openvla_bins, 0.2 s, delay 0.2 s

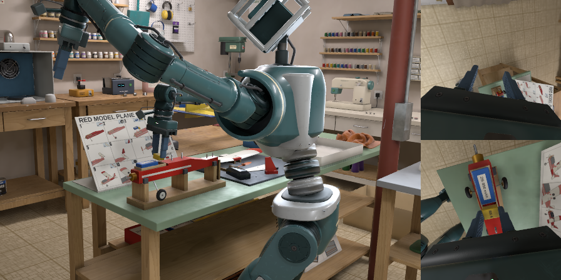R -177 45 1534, -12 98 18, -71 -21 68, 33. L -380 -174 1110, -36 89 27, -33 -39 86, 56. Base. Camera 517, 2 -98 -19

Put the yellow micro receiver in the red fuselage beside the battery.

128 132 129 128 128 128 0 128 128 128 128 128 128 129 128 128 128
